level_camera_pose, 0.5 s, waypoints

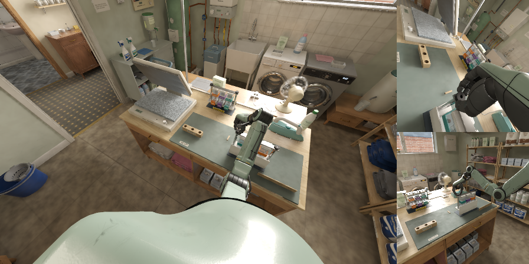R 259 688 578, 0 100 -1, -16 1 99, 20, tips 18 34 148, 31 73 150, 9 75 150, -13 49 72. Base. Camera 944, 0 78 63, 100 0 0
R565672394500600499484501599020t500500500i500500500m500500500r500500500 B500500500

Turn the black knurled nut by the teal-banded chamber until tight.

R565672394500600500556500583005t502517495i498490497m499490496r500502495
